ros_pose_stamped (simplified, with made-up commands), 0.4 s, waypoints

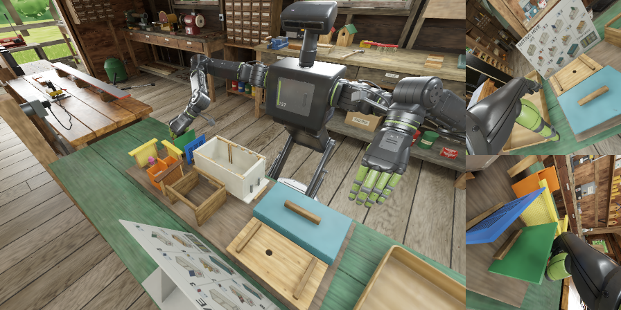R 454 -402 74, 0 -52 -86, 100 -1 0, 1, tips 15 34 124, 16 57 125, 6 44 72, -10 40 64, -21 39 57. L 451 364 252, 0 0 -100, -100 1 0, 96, tips 15 12 123, 21 -106 124, 4 -106 125, -13 -107 122, -28 -104 102. Base. Camera 917 359 646, -58 -51 -63, -64 77 -4
right_pose: {position: {x: 0.4540, y: -0.4023, z: 0.0741}, orientation: {x: 0.683, y: 0.680, z: -0.189, w: 0.189}}
right_gripper: {position: 0.0008}
right_thumb: {thumb_x: 0.0151, thumb_y: 0.0343, thumb_z: 0.1242}
right_index: {index_x: 0.0160, index_y: 0.0565, index_z: 0.1252}
right_middle: {middle_x: 0.0064, middle_y: 0.0437, middle_z: 0.0719}
right_ring: {ring_x: -0.0096, ring_y: 0.0401, ring_z: 0.0636}
right_little: {little_x: -0.0211, little_y: 0.0391, little_z: 0.0573}
left_pose: {position: {x: 0.4511, y: 0.3642, z: 0.2523}, orientation: {x: -0.704, y: 0.710, z: 0.000, w: 0.000}}
left_gripper: {position: 0.0960}
left_thumb: {thumb_x: 0.0151, thumb_y: 0.0120, thumb_z: 0.1231}
left_index: {index_x: 0.0211, index_y: -0.1057, index_z: 0.1242}
left_middle: {middle_x: 0.0040, middle_y: -0.1062, middle_z: 0.1253}
left_ring: {ring_x: -0.0126, ring_y: -0.1069, ring_z: 0.1215}
left_little: {little_x: -0.0282, little_y: -0.1044, little_z: 0.1022}
base: {forward: 0.0000, left: 0.0000, turn_left: 0.000}

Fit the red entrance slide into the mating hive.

right_pose: {position: {x: 0.4535, y: -0.4021, z: 0.1146}, orientation: {x: 0.683, y: 0.680, z: -0.189, w: 0.190}}
right_gripper: {position: 0.0000}
right_thumb: {thumb_x: 0.0159, thumb_y: 0.0434, thumb_z: 0.1217}
right_index: {index_x: 0.0170, index_y: 0.0492, index_z: 0.1225}
right_middle: {middle_x: 0.0064, middle_y: 0.0437, middle_z: 0.0680}
right_ring: {ring_x: -0.0095, ring_y: 0.0401, ring_z: 0.0592}
right_little: {little_x: -0.0202, little_y: 0.0391, little_z: 0.0545}
left_pose: {position: {x: 0.4514, y: 0.3642, z: 0.2525}, orientation: {x: -0.707, y: 0.707, z: 0.001, w: 0.000}}
base: {forward: -0.0003, left: -0.0001, turn_left: 0.000}
